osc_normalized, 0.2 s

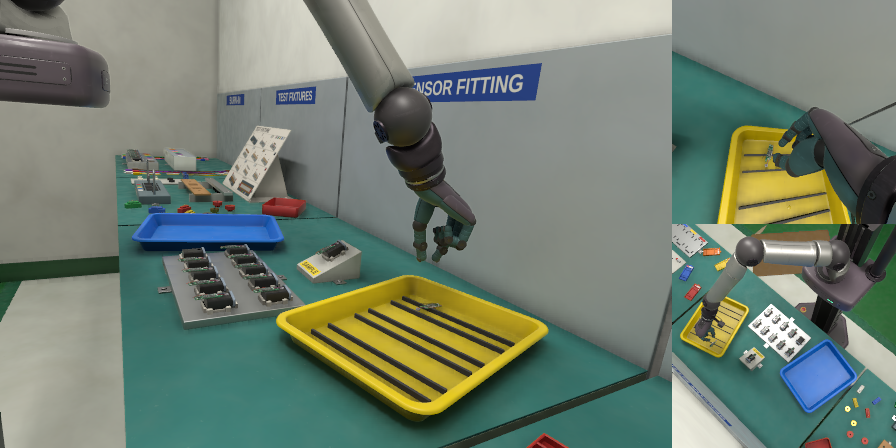R 611 -271 903, -4 16 -99, 99 -16 -7, 3, tips 15 33 125, 16 60 126, 6 43 74, -10 40 66, -21 40 59. Base. Camera 161 -777 1096, 46 86 -23, 89 -46 7

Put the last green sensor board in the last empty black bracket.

[0.044, -0.038, -0.170, 0.014, -0.022, 0.097, 0.93, 0.000, 0.000, 0.000, 0.000, 0.000, 0.000, 0.000, 0.000, 0.000, 0.000, 0.000, 0.000, 0.000, 0.000, 0.000, 0.000, 0.000, 0.000]
